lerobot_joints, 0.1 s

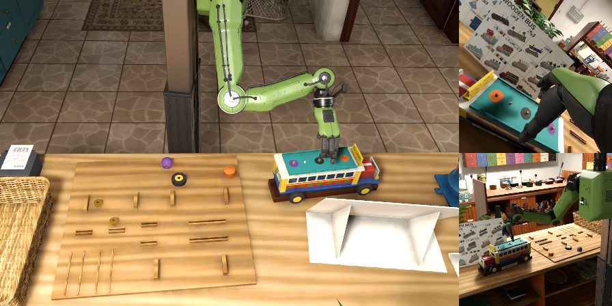R joints 5 39 110 -105 74, 432 -447 203, -1 -6 -100, 27 -96 5, 89, tips 15 -14 122, 18 106 124, 6 74 118, -13 82 121. Torso joints 882. Base. Camera 183 -1457 1172, -4 70 -72, 99 10 4
{"j1.pos": 4.9, "j2.pos": 38.9, "j3.pos": 110.4, "j4.pos": -105.4, "j5.pos": 73.8, "grip.pos": 92, "thumb_x.pos": 14.5, "thumb_y.pos": -13.7, "thumb_z.pos": 122.4, "index_x.pos": 18.4, "index_y.pos": 106.3, "index_z.pos": 123.7, "middle_x.pos": 5.9, "middle_y.pos": 73.6, "middle_z.pos": 118.2, "ring_x.pos": -12.8, "ring_y.pos": 82.2, "ring_z.pos": 121.4, "t1.pos": 882.4, "forward.pos": 0.0, "left.pos": 0.0, "turn_left.pos": 0.0}

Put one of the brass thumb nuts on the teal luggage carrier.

{"j1.pos": 4.9, "j2.pos": 39.0, "j3.pos": 110.4, "j4.pos": -105.4, "j5.pos": 73.8, "grip.pos": 75, "thumb_x.pos": 15.5, "thumb_y.pos": -12.7, "thumb_z.pos": 123.4, "index_x.pos": 15.8, "index_y.pos": 106.0, "index_z.pos": 123.6, "middle_x.pos": 5.9, "middle_y.pos": 43.6, "middle_z.pos": 75.2, "ring_x.pos": -9.8, "ring_y.pos": 40.2, "ring_z.pos": 68.4, "t1.pos": 882.4, "forward.pos": 0.1, "left.pos": 0.0, "turn_left.pos": 0.0}
